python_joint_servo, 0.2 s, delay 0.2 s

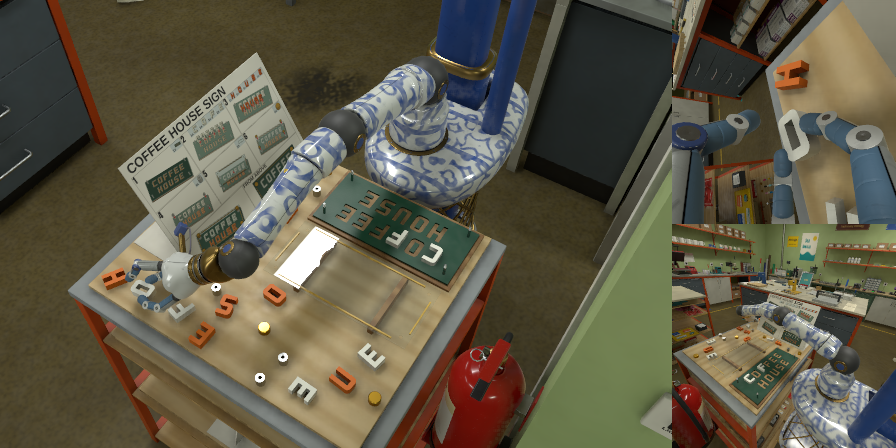R joints 4 70 1 38 -63 57 -88, 793 -234 64, 35 -76 -55, -22 50 -84, 39, tips 0 -32 147, 22 12 147, -22 11 147. Torso joints 484. Base. Camera 1217 479 1209, -53 -32 -79, -54 84 1
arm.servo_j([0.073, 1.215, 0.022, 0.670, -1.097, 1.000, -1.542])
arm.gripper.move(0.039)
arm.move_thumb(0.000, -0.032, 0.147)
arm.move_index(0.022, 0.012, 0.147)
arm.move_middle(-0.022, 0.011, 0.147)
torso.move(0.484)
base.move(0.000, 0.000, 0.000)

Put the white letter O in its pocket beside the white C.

arm.servo_j([0.025, 1.081, 0.108, 0.810, -1.140, 0.935, -1.600])
arm.gripper.move(0.024)
arm.move_index(0.013, 0.012, 0.144)
arm.move_middle(-0.014, 0.010, 0.144)
